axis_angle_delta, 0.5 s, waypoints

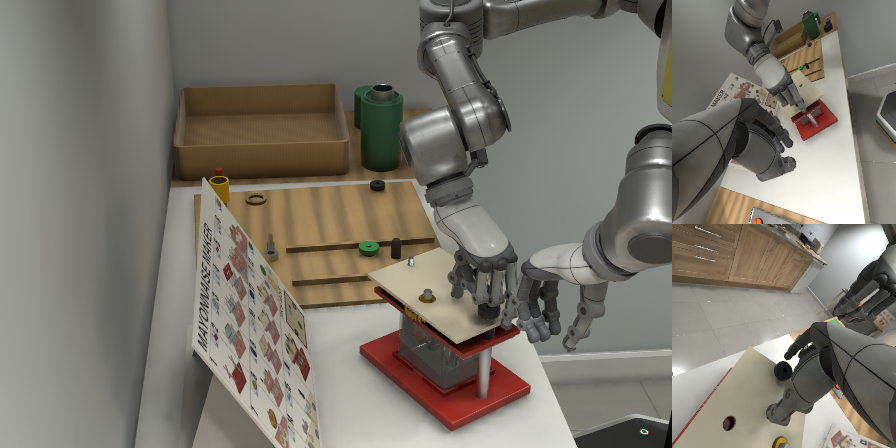R 636 171 169, 1 0 -100, -18 98 0, 51, tips 11 4 134, 16 97 135, 7 47 80, -11 43 71. L 654 359 248, 0 0 -100, -22 98 0, 14, tips 16 -35 134, 25 -66 135, 6 -66 135, -11 -66 131. Base. Camera 1283 1121 925, -36 -80 -49, -91 41 0

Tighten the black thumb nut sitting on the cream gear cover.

right position: 0.1 -0.9 0.1; rotation: -0.23 0.72 0.66 0.1; gripper: 5.1; thumb: 0.0 0.1 0.0; index: 0.0 0.0 0.0; middle: 0.0 0.0 0.0; ring: 0.0 0.0 0.0
left position: 0.0 0.0 0.0; gripper: 1.4; thumb: 0.0 0.0 0.0; index: 0.0 0.0 0.0; middle: 0.0 0.1 0.0; ring: 0.0 0.0 0.0
base: 0.0 0.0 0.0
